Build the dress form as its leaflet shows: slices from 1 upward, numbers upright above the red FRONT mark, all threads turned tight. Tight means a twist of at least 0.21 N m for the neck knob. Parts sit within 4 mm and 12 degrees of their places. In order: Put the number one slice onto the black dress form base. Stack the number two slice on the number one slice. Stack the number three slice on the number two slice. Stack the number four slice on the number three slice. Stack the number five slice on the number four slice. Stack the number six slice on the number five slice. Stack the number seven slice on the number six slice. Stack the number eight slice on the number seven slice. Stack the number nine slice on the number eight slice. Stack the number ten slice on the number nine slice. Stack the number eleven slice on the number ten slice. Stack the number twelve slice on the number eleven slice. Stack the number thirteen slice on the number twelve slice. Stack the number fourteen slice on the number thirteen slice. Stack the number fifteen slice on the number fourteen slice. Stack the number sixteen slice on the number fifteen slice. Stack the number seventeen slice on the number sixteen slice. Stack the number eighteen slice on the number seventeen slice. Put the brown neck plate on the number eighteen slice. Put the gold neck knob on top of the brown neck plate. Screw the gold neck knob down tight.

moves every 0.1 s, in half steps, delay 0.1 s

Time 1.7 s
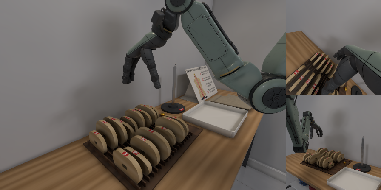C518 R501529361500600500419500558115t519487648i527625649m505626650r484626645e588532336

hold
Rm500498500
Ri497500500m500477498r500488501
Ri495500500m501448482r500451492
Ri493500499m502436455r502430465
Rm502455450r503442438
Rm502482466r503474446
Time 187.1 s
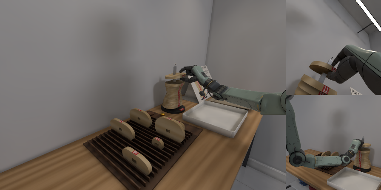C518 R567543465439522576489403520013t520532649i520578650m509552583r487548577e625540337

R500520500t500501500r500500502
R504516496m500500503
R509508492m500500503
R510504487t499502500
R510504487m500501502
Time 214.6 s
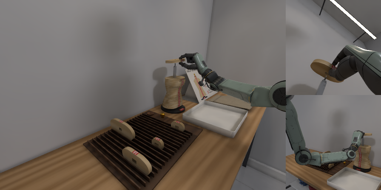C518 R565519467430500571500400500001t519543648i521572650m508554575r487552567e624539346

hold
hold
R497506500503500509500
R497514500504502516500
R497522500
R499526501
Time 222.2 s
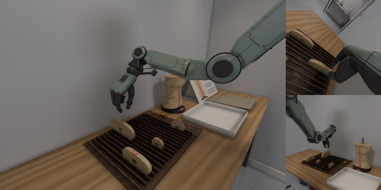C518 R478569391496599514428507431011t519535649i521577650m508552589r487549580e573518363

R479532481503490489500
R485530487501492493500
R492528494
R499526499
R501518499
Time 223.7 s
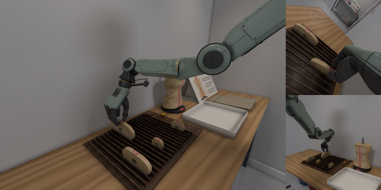C518 R475583388503599516434514426011t519535649i521577650m508552589r487549580e564511364

R500512500
R500506500
hold
hold
Rt500502500i500498500
Rt500505500i500495500
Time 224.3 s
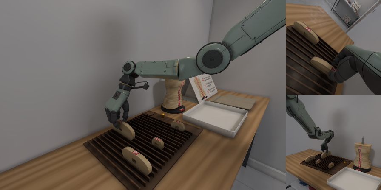C518 R475586388503599516434514426011t519535649i521577650m508552589r487549580e563510364

Ri500495500
Rt500504500i501494500
Rt500504500i501494500
Rt500502499i500496499
Rt501510497i502490496m500500497r500500498
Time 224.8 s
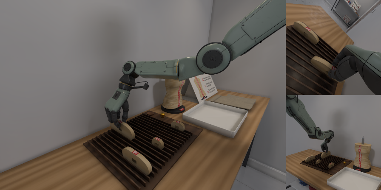C518 R475586388503599516434514426004t520539649i521571651m508552589r487549580e563510364

Rt502518494i503484493m500500496r500500496
Rt502520493i503482493
R500492500t502520493i503482493m500500496r500500496
R501482501m500500496r500500497
R501466501t502519494m500500496r500500497
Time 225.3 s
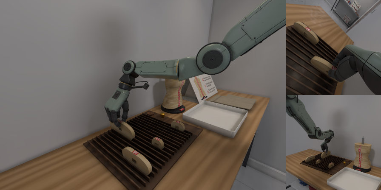C518 R474585388503599516434514426002t520541648i522570650m508553584r487549575e563510364

R501454501m500500496r500501497
R501450510500502503500
R504452518500504508500m500500496r500501497
R508454528498506513500
R514456537498508516500m500501497r500501497
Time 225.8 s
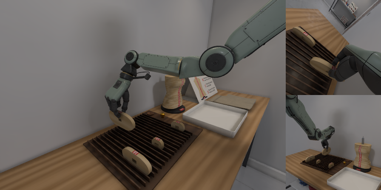C518 R475572390499599516432511428001t519541648i522570650m508553578r487550570e566513364

R517454543498512521500
R522456545498514524500
R528454548498514527500
R534454548497514528500
R542456548497516531500
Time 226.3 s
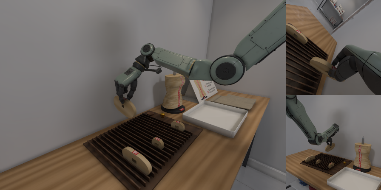C518 R480560403479596516423493436002t519541648i522570650m508554576r487551568e578520365

R546456550498518533500
R552454550498518533500
R555454550498518533500
R558458550498518533500
R559460551496518532500
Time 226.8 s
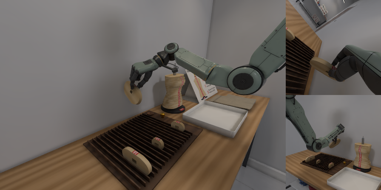C518 R493546417453586520420468450002t519541648i522570650m508554576r487551568e595529364

R560460553496520532500
R559460554498520533500t504519494r500501499
R559464554498520533500
R559466554498520533500
R559466554498522533500
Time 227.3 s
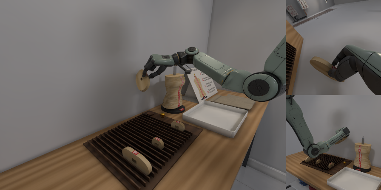C518 R509535431433569528426442466002t520541648i522570650m508554576r487552567e609534359

R558468556497522531500
R556470557498522530500
R555472556498522530500
R552474556497524531500
R551478554497524531500
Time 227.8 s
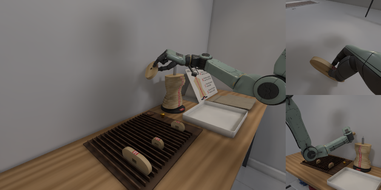C518 R524525447423548541441421482002t520541648i522570650m508554576r487552567e616536356

R551480551497524528500
R551480548497524528500
R552482541497524528500
R555486536496524527500
R556488526496524527500
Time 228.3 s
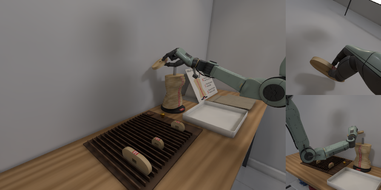C518 R539519461423529557462408496002t520541648i522570650m508554576r487552567e620537353

R558488519496524524500
R558492510496522521500
R558496505497520520500
R555504505497518517500
R547506507497516514500
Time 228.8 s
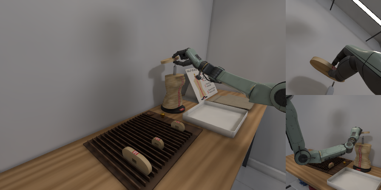C518 R557516466432516572484402507002t520541648i522570650m508554576r487552567e623539343

R532508507497514511500
R520508509497510506500
R510506507499506504500
R504504504
hold
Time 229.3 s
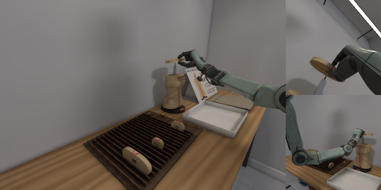C518 R563518469437514577491401510002t520541648i522570650m508554576r487552567e624540341

hold
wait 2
R499504499503500506500
R497510500504500510500
R497512500506502511500
R499512501506502511500
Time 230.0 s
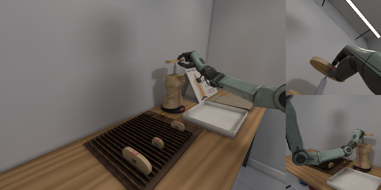C518 R562519469437509577495400508002t520541648i522570650m508554576r487552567e623539342

R499516501503500509500t504519494
R500522500
R500528500
R500530500
R500526500
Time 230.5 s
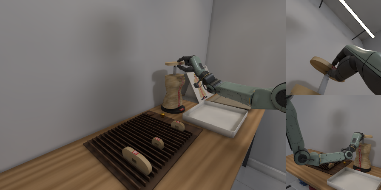C518 R562525469437504577500400506002t520541648i522570650m508554576r487552567e623539344

R500524500
R500516500
hold
hold
hold
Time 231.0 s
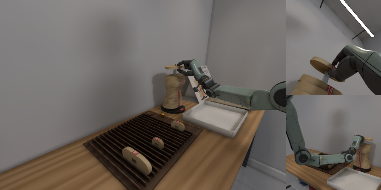C518 R562530469437504578500400506002t520541648i522570650m508554576r487552567e623539345

R500500500t502510497i501491497
R500502500t501500500i500499500
R500504500t500499500i500501500
hold
R500504500t500499500i500501500
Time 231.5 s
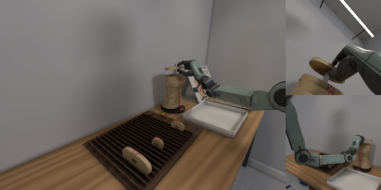C518 R562530469437504577500400506005t520539648i522572650m508554576r487552567e623539345

R500508500
R500512500t500496500i499504500
R500514500i500503500
R503512494
R507508490t500499499
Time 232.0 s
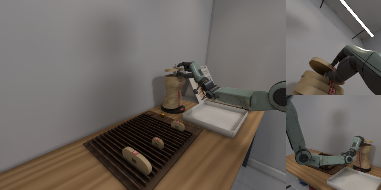C518 R562533469437504577500400506011t520535649i522575650m508554576r487552567e623539346

R511508489
R511506489
R509506489t501501500
R509506489
R510506490
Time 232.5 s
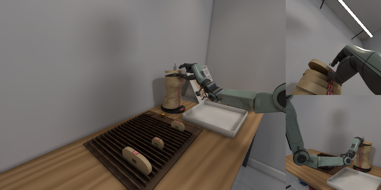C518 R565535466437505577500400506011t520534648i522575650m508554576r487552567e623539343

R511504489t500501500
R514502483m500500501r500500501
R517500480t499500501i499501500m500499506r500498505
R511496486i499502500m500498509r500498506
Ri499502500m500499509r500499506
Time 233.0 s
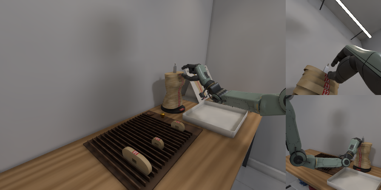C518 R569535462437504577500400506011t520535648i522576650m508553580r487550570e625540338

Rm500500506r500499507
Rr500499506
Rm500500503
R494500491500498497500
R486500483501494493500r500500501
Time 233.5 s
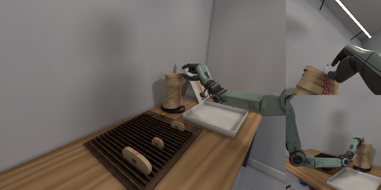C518 R569535461437505577500400506011t520535649i521578650m508552589r487549579e625540338

R478500474501488490500
R471500467503484489500
R462500462503482486500
R456502459503480483500
R452504454503478480500
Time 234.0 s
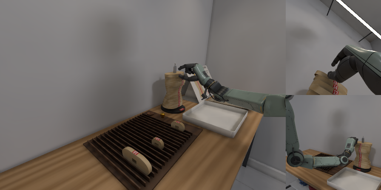C518 R560536452428511569488401503011t520535649i521578650m508552589r487549580e626540334

R448504450503476477500
R442506447502474476500
R440508444502472476500
R438508443503472475500
R438508440503472475500
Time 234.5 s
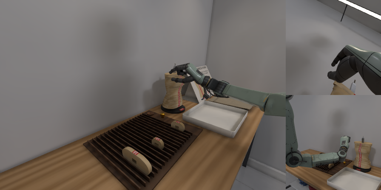C518 R544538437418526551467406495011t520535649i521578650m508552589r487549580e626540332

R440510439502472473500
R438512437502472473500
R437512436502472473500
R438514435502472473500
R442514433502472470500
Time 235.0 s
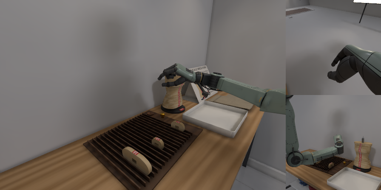C518 R527542419417547531447417482011t520535649i521578650m508552589r487549580e625540332

R444514432502472470500
R447514432502474473500
R450516432503476472500
R451516430502476470500
R452516432502476470500
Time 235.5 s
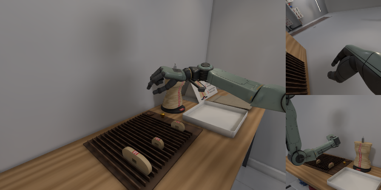C518 R513548400428568515432435466011t520535649i521578650m508552589r487549580e622540336

R458518432502478470500
R461518432503478472500
R464518432503480472500
R467518432503482472500
R471520433503482472500
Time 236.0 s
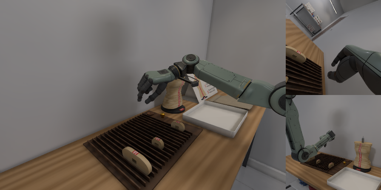C518 R503554381448585505424457451011t520535649i521578650m508552589r487549580e615539341

R474520436503482472500
R476522439503484472500
R479522439504486473500
R482522442506486475500
R485522445504488476500
